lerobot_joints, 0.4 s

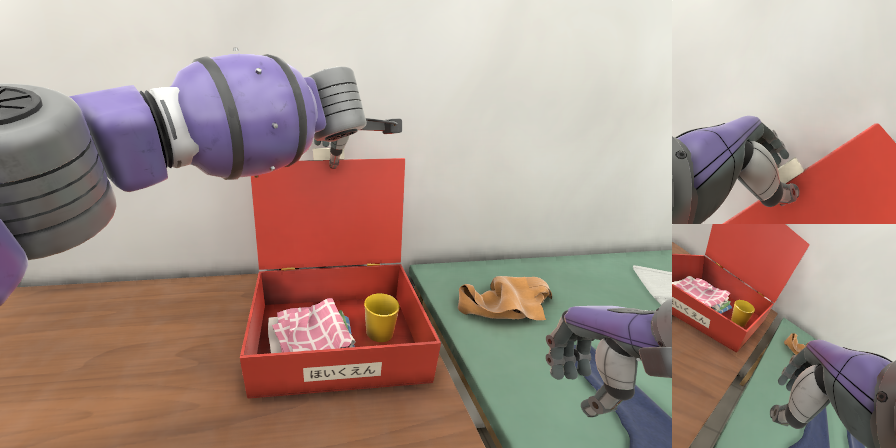R joints 138 71 -104 128 -115 63 -126, 491 -224 133, 0 0 -100, 98 17 0, 30, tips 15 24 124, 21 69 125, 4 69 125, -12 70 121. L joints 140 17 -101 62 40 -61 76, 797 111 324, 56 14 -82, -80 -20 -57, 38, tips 15 -20 124, 21 -73 125, 4 -73 125, -13 -74 121. Torso joints 330. Base. Head 9 26. Camera 204 14 461, 89 14 -44, 15 -99 0
{"right_j1.pos": 137.6, "right_j2.pos": 71.5, "right_j3.pos": -103.5, "right_j4.pos": 128.2, "right_j5.pos": -115.1, "right_j6.pos": 63.2, "right_j7.pos": -126.3, "right_grip.pos": 31, "right_thumb_x.pos": 14.9, "right_thumb_y.pos": 24.0, "right_thumb_z.pos": 124.1, "right_index_x.pos": 20.8, "right_index_y.pos": 69.1, "right_index_z.pos": 125.3, "right_middle_x.pos": 3.7, "right_middle_y.pos": 69.1, "right_middle_z.pos": 125.4, "right_ring_x.pos": -12.4, "right_ring_y.pos": 69.6, "right_ring_z.pos": 121.5, "left_j1.pos": 140.5, "left_j2.pos": 17.2, "left_j3.pos": -100.8, "left_j4.pos": 62.5, "left_j5.pos": 39.8, "left_j6.pos": -60.9, "left_j7.pos": 75.8, "left_grip.pos": 40, "left_thumb_x.pos": 14.9, "left_thumb_y.pos": -20.2, "left_thumb_z.pos": 124.2, "left_index_x.pos": 20.6, "left_index_y.pos": -73.4, "left_index_z.pos": 125.4, "left_middle_x.pos": 4.1, "left_middle_y.pos": -73.5, "left_middle_z.pos": 125.3, "left_ring_x.pos": -12.5, "left_ring_y.pos": -73.8, "left_ring_z.pos": 121.5, "t1.pos": 329.7, "forward.pos": 0.0, "left.pos": 0.0, "turn_left.pos": 0.0, "pan.pos": 8.7, "tilt.pos": 25.8}

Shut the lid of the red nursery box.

{"right_j1.pos": 137.6, "right_j2.pos": 71.5, "right_j3.pos": -103.5, "right_j4.pos": 128.2, "right_j5.pos": -115.1, "right_j6.pos": 63.2, "right_j7.pos": -126.3, "right_grip.pos": 32, "right_thumb_x.pos": 14.8, "right_thumb_y.pos": 23.8, "right_thumb_z.pos": 124.1, "right_index_x.pos": 21.2, "right_index_y.pos": 69.9, "right_index_z.pos": 125.8, "right_middle_x.pos": 3.7, "right_middle_y.pos": 69.2, "right_middle_z.pos": 125.4, "right_ring_x.pos": -12.4, "right_ring_y.pos": 69.6, "right_ring_z.pos": 121.4, "left_j1.pos": 139.2, "left_j2.pos": 17.8, "left_j3.pos": -101.0, "left_j4.pos": 63.9, "left_j5.pos": 38.1, "left_j6.pos": -61.1, "left_j7.pos": 77.5, "left_grip.pos": 40, "left_thumb_x.pos": 15.1, "left_thumb_y.pos": -20.2, "left_thumb_z.pos": 124.8, "left_index_x.pos": 20.5, "left_index_y.pos": -73.5, "left_index_z.pos": 125.4, "left_middle_x.pos": 4.1, "left_middle_y.pos": -73.8, "left_middle_z.pos": 125.2, "left_ring_x.pos": -12.5, "left_ring_y.pos": -73.7, "left_ring_z.pos": 121.5, "t1.pos": 329.7, "forward.pos": 0.0, "left.pos": 0.0, "turn_left.pos": 0.0, "pan.pos": 8.7, "tilt.pos": 25.8}
